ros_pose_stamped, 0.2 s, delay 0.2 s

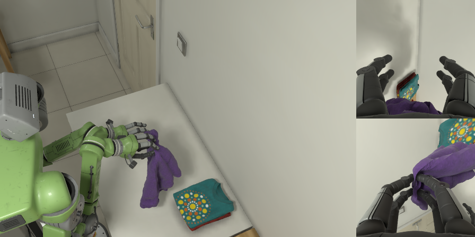R 459 -28 409, 88 0 -47, -47 0 -88, 0, tips 18 -7 148, 18 8 148, -18 6 147, -18 -10 148. L 468 163 210, 82 0 -58, 58 0 82, 100, tips 18 58 147, 18 -58 147, -18 -58 147, -18 58 147. Base. Camera 144 -785 1658, 29 53 -79, 90 -43 5
right_pose: {position: {x: 0.4594, y: -0.0278, z: 0.4093}, orientation: {x: -0.605, y: 0.607, z: -0.363, w: 0.366}}
right_gripper: {position: 0.0000}
right_thumb: {thumb_x: 0.0183, thumb_y: -0.0075, thumb_z: 0.1479}
right_index: {index_x: 0.0184, index_y: 0.0082, index_z: 0.1480}
right_middle: {middle_x: -0.0184, middle_y: 0.0062, middle_z: 0.1472}
right_ring: {ring_x: -0.0184, ring_y: -0.0096, ring_z: 0.1483}
left_pose: {position: {x: 0.4683, y: 0.1631, z: 0.2101}, orientation: {x: 0.629, y: 0.627, z: 0.326, w: 0.323}}
left_gripper: {position: 0.1001}
left_thumb: {thumb_x: 0.0183, thumb_y: 0.0581, thumb_z: 0.1468}
left_index: {index_x: 0.0184, index_y: -0.0580, index_z: 0.1471}
left_middle: {middle_x: -0.0184, middle_y: -0.0580, middle_z: 0.1471}
left_ring: {ring_x: -0.0184, ring_y: 0.0579, ring_z: 0.1466}
base: {forward: 0.0000, left: 0.0000, turn_left: 0.000}

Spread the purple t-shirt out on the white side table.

right_pose: {position: {x: 0.4580, y: -0.0204, z: 0.4102}, orientation: {x: -0.606, y: 0.605, z: -0.366, w: 0.364}}
right_thumb: {thumb_x: 0.0182, thumb_y: 0.0252, thumb_z: 0.1261}
right_index: {index_x: 0.0184, index_y: -0.0372, index_z: 0.1145}
right_middle: {middle_x: -0.0184, middle_y: -0.0356, middle_z: 0.1146}
right_ring: {ring_x: -0.0184, ring_y: 0.0343, ring_z: 0.1157}
left_pose: {position: {x: 0.4671, y: 0.1693, z: 0.2094}, orientation: {x: 0.628, y: 0.628, z: 0.324, w: 0.326}}
left_gripper: {position: 0.1005}
left_thumb: {thumb_x: 0.0183, thumb_y: 0.0582, thumb_z: 0.1468}
left_index: {index_x: 0.0184, index_y: -0.0583, index_z: 0.1470}
left_middle: {middle_x: -0.0184, middle_y: -0.0583, middle_z: 0.1470}
left_ring: {ring_x: -0.0184, ring_y: 0.0580, ring_z: 0.1467}
base: {forward: -0.0146, left: 0.0811, turn_left: 0.000}
